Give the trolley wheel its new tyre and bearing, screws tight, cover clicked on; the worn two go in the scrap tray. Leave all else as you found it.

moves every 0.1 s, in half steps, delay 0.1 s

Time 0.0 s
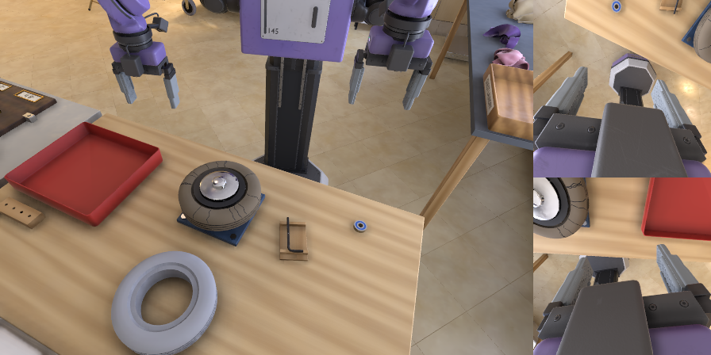C547 R438600399500600500401500517094e451513476 L557584376500600500401500517094e581512455

hold
B504500499
B516500497
B531500495
B544500492
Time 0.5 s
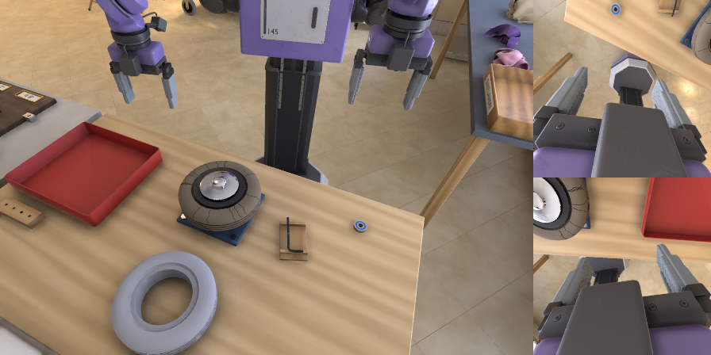C547 R437599397500600499401500517094e451513473 L556583374500600499401500517094e581512452

B553500490
B558499489
B558499490
B553500492
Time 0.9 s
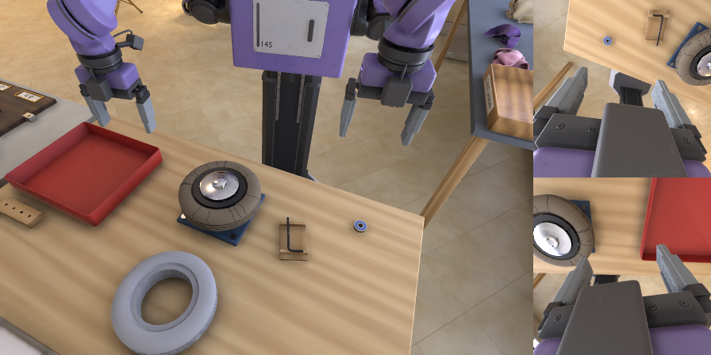C547 R428600375500600500402500520094e446513454 L547584348500600500402500520094e575512430

B544500494
B532500493
B518500495
hold
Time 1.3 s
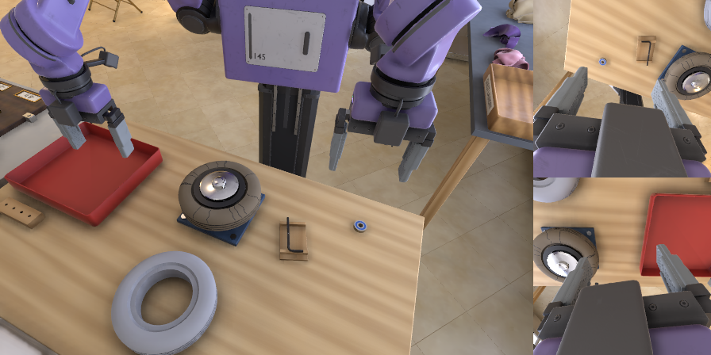C547 R423601359500600501402500522094e441513437 L541584330500600501402500522094e569512409

hold
hold
hold
hold
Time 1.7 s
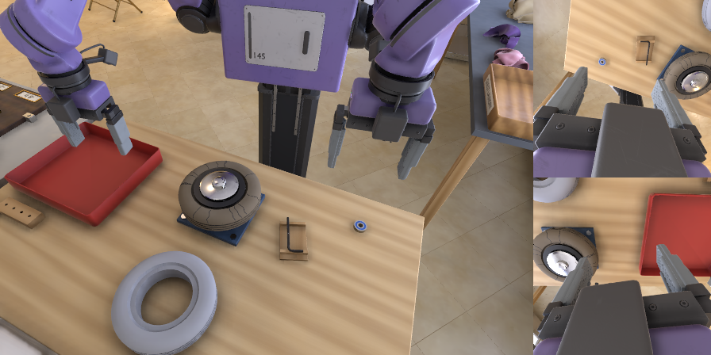C547 R423600361500600500402500522094e440513436 L540583331500600500402500522094e569512408

hold
hold
hold
hold
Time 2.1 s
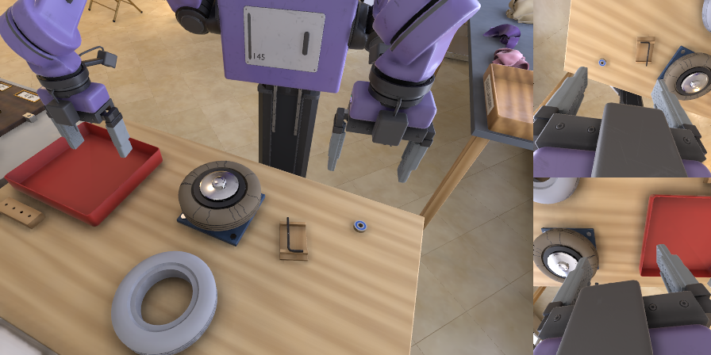C547 R423600360500600500402500522094e440513435 L540584331500600500402500522094e569512408

hold
hold
R540518506500500500460 L531512515503498517460
R581536514500500500460 L563524533507496535460
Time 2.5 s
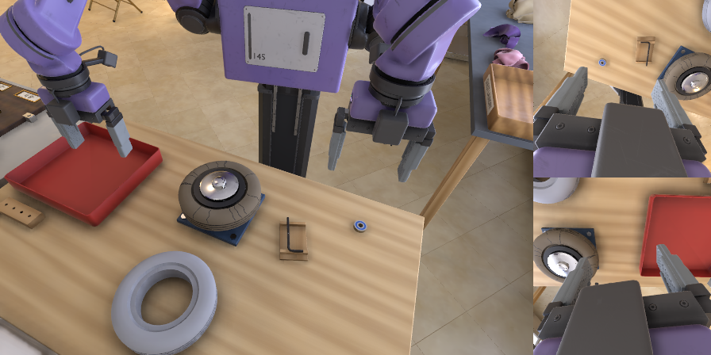C547 R423600360500600500402500522093e440513435 L540584331500600500402500522092e569512408

R616550519500500500470 L592536546509494549460
R632556521 L606540551510494554471
R637558522 L605542553511494557500
R631562523 L599540554511494557500
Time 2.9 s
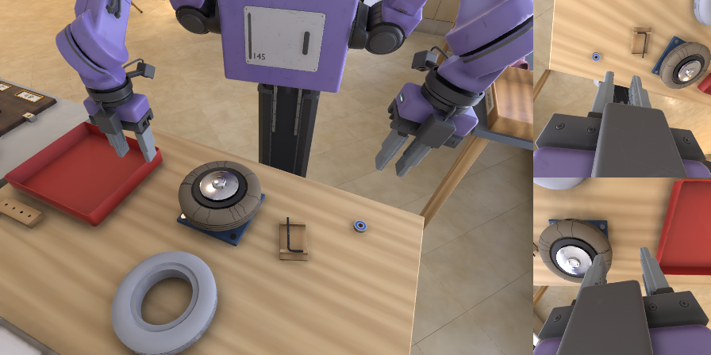C547 R440608363500600500402500522050e447512435 L554589337475597504405475518025e586510411

R629562523 L596538554511494557500
R630562524 L598538555512496555500e599534534
R633562524e556514484 L601538555512496555500e554520524
R627558522e538516481 L597536550509494553500e529512511
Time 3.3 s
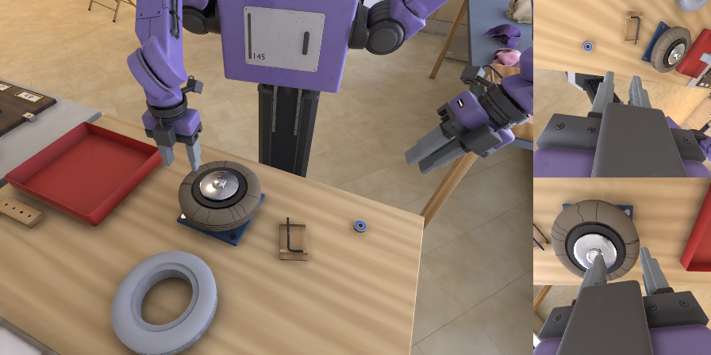C547 R461618366500600500402500522050e458512434 L570595346446584508417446513025e610516417

R590542515e519512484 L569522535506494539500e521510505
R550524509e505508489 L538512520e513508499
Le504504498
hold
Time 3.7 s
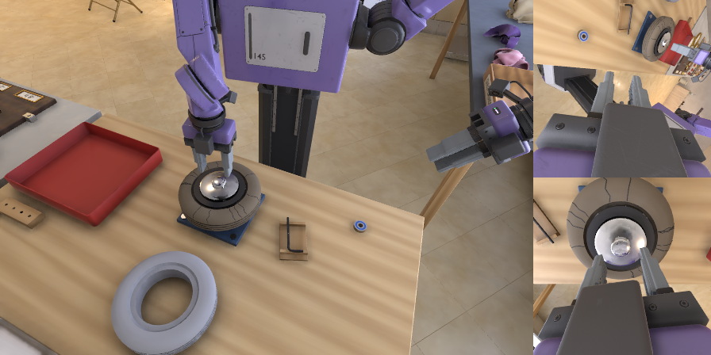C547 R475624368500600500402500522050e463514431 L581599351430571509430429509025e614518419

L502500501500500500500
hold
hold
R502532501 L500500500
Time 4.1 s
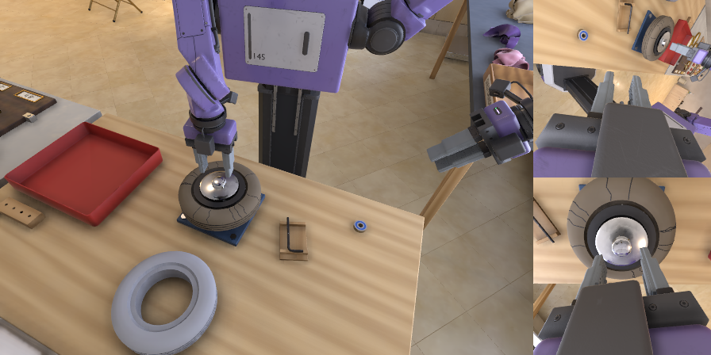C547 R475624369500600500402500522050e463514431 L581599351430571509430429509025e615518419

R502562501
R500570500
R500558500
R500534500
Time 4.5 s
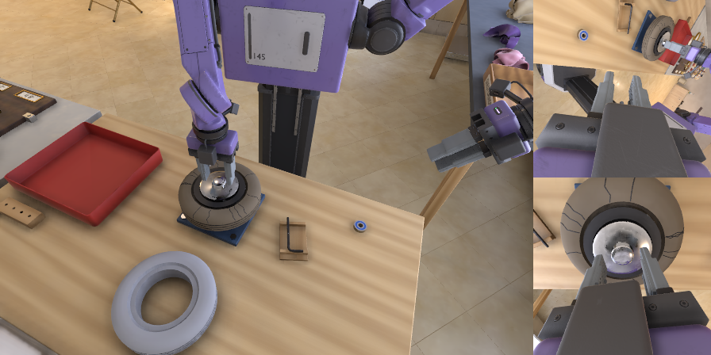C547 R475632369500600500402500522050e464517427 L581599351430571509430429509025e615518419

hold
hold
hold
hold
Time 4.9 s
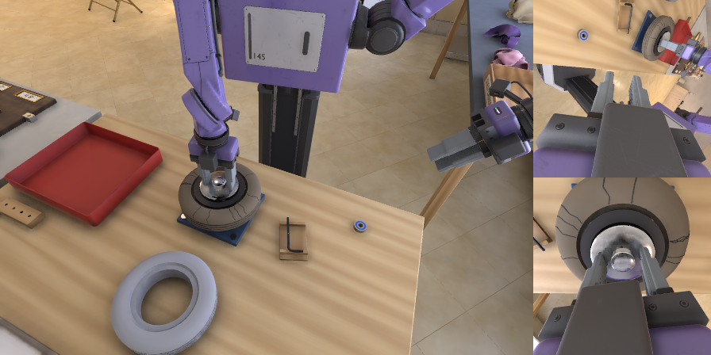C547 R475636369500600500402500522050e464519425 L581599351430571509430429509025e615518419

R500500500500500500460
R500500500500500500460
R500500500500500500460
R500500500500500500490
R500500500500500500490
